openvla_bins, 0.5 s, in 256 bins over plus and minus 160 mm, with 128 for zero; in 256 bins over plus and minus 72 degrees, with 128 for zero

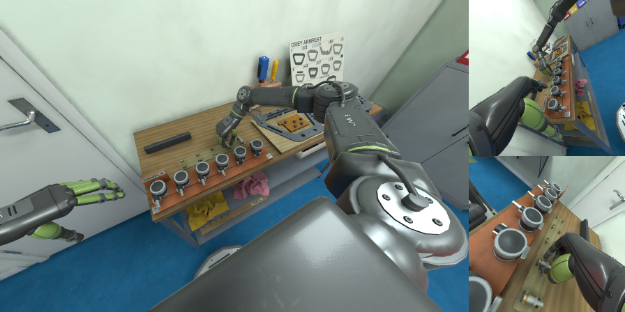R -31 -53 706, 1 63 78, -87 39 -30, 9, tips 15 30 124, 15 64 126, 7 44 75, -10 40 66, -21 39 59. L -304 131 350, 20 40 89, -61 77 -21, 96, tips 15 12 123, 21 -106 124, 4 -106 125, -13 -107 122, -28 -104 102. Base. Head -30 52. Camera 553, 0 -61 -79

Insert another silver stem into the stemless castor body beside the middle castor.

128 129 129 128 128 128 4 128 132 128 128 124 128 128 128 128 128 128 128 128 128 128 128 128 128 128 128 128 255 128 128 128 128 128 128 128 128 128 128 128 128 128 128 128 128 128 128 128 128
